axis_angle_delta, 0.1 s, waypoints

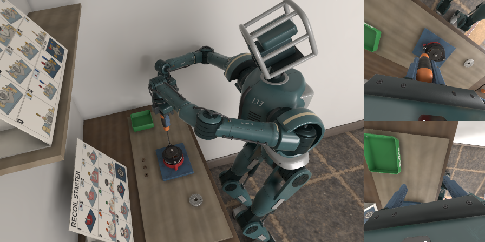R 403 -398 161, 1 -1 -100, -94 -33 0, 92. L 454 -148 233, -1 -2 -100, -30 95 -1, 29. Base. Camera 523 754 1030, -12 -74 -67, -97 24 -10

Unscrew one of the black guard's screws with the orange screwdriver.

right position: 0.1 -0.1 0.0; rotation: 0.23 0.10 -0.97 0.4
left position: 0.0 -0.1 -0.2; rotation: -0.01 0.01 1.00 27.0; gripper: 0.1
base: 0.0 0.0 0.0
